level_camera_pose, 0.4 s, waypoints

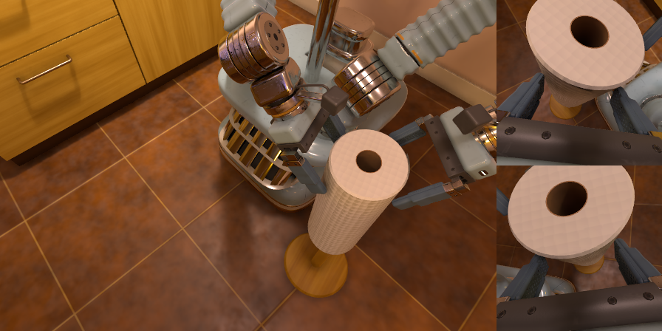R 134 421 262, 58 75 -32, -52 3 -86, 94. L 234 417 239, -65 76 -1, -4 -2 100, 94. Camera 1018, 0 85 52, 100 0 0
R534605315558575468448503414094 L559604310435576499496498600094

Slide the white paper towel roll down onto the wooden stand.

R545605315560574470453503412094 L567604310435576498493497600094
